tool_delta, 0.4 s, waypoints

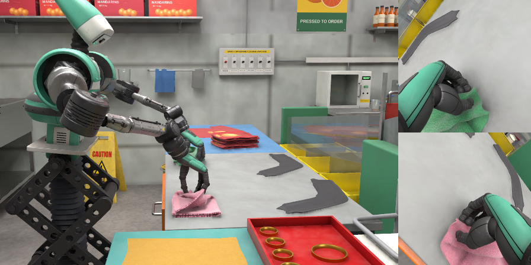R -24 423 1310, -8 100 -5, 93 9 37, 20, tips 15 28 124, 21 63 125, 4 64 125, -13 61 122, -28 63 109. L -30 422 1706, -9 100 1, -97 -9 24, 16, tips 14 -28 125, 21 -57 126, 4 -61 125, -13 -61 121, -28 -63 109. Base. Camera 1240, 0 17 99, 100 0 0

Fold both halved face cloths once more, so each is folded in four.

R500501502500500500494t501500500i500493500m500494500r500492500l500492500 L499499503500500500484t501497499i500509499m500509500r500508500l501508500
